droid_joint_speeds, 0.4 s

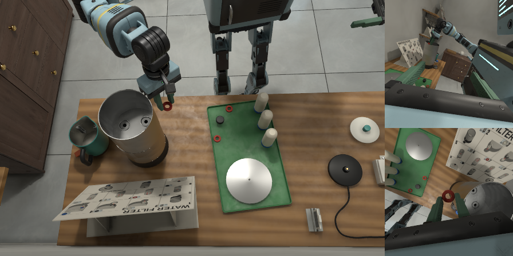R joints 114 68 -89 105 -90 91 6, 464 -388 366, 26 -1 -96, 50 -85 14, 29. L joints 38 47 -1 123 -48 72 -30, 324 182 470, -7 -99 -9, -99 6 12, 110. Torso joints 512. Base. Camera 869 -331 1148, -37 1 -93, 18 98 -6

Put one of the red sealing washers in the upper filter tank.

[0.07, 0.10, -0.10, -0.62, -0.02, 0.19, 0.32, 0.77, 0.00, 0.00, 0.00, 0.00, 0.00, 0.00, 0.00, 0.00, 0.000, 0.000, 0.000, 0.000]
